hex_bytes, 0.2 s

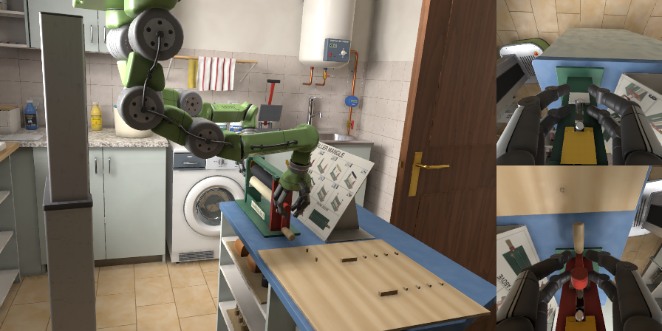R 153 419 1178, -8 96 25, -96 -1 -29, 19, tips 18 -18 147, 18 17 147, -18 20 147, -18 -20 148. L 34 400 1565, 10 94 -32, 96 0 30, 26, tips 19 20 147, 18 -21 147, -18 -21 146, -18 21 146. Base. Camera 524, 1 23 97, 100 -6 0

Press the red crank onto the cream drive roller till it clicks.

800800800800800800CAF7FF7B77FF8008467FE80083C7FE8007CD8008367FE7EB800800800CC3800800800800800800800800800800800800800800800
